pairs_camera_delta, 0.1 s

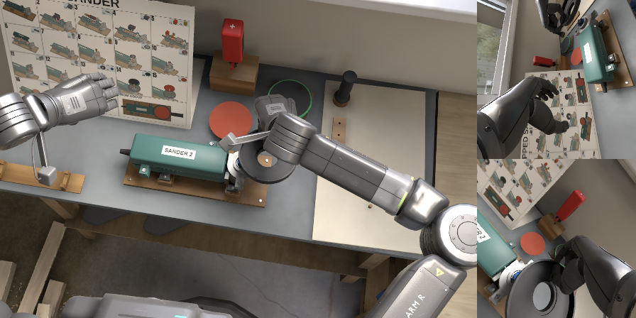R 54 -57 1098, 0 36 93, -15 -92 36, 0, tips 17 38 106, 20 51 108, 6 45 62, -10 43 56, -22 41 51. L -284 -102 1026, -18 -13 98, -94 32 -13, 63, tips 15 -8 124, 21 -86 126, 4 -86 126, -12 -86 121, -28 -88 109. Base. Camera 1143, 0 -36 -93

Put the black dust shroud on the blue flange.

R: position x=-44 y=-8 z=-9 rotation rx=+0.0 ry=-0.2 rz=+0.0 grip=+1 thumb thumb_x=+3 thumb_y=+18 thumb_z=-12 index index_x=+3 index_y=-18 index_z=-14 middle middle_x=+0 middle_y=-1 middle_z=+1 ring ring_x=+0 ring_y=+0 ring_z=+0 little little_x=+0 little_y=+0 little_z=+0 | L: position x=+0 y=+0 z=+0 rotation rx=+0.1 ry=+0.0 rz=+0.0 grip=+1 thumb thumb_x=+0 thumb_y=+0 thumb_z=+0 middle middle_x=+0 middle_y=+0 middle_z=+0 ring ring_x=+0 ring_y=+0 ring_z=+0 little little_x=+0 little_y=+0 little_z=+0 | base forward=+0 left=+0 turn_left=+0.0
